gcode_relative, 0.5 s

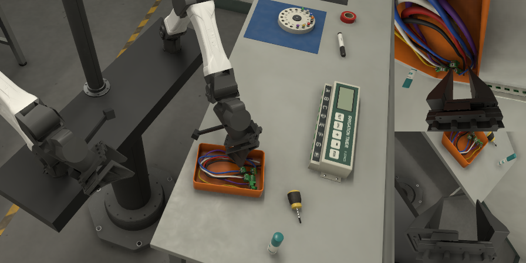R 258 -228 133, 60 28 -75, 75 -52 41, 75. L 489 4 35, 62 -4 -78, -25 94 -24, 35. Camera 663 -585 966, -29 53 -80, 86 50 2

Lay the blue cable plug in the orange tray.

T2 G91 G1 X-15.6 Y-4.0 Z111.0 A3.0 B-13.9 C-12.2 S75.0
